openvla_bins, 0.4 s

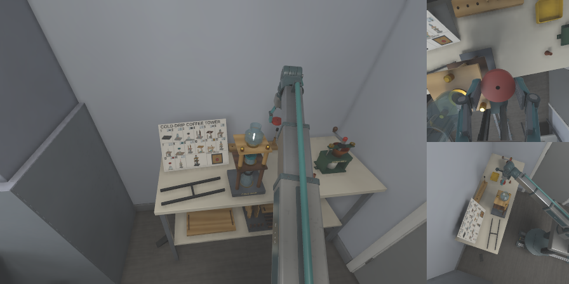R 312 -110 925, 1 70 72, 100 4 -5, 54. Camera 921, 0 -77 -64

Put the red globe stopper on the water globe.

77 122 78 128 128 128 121
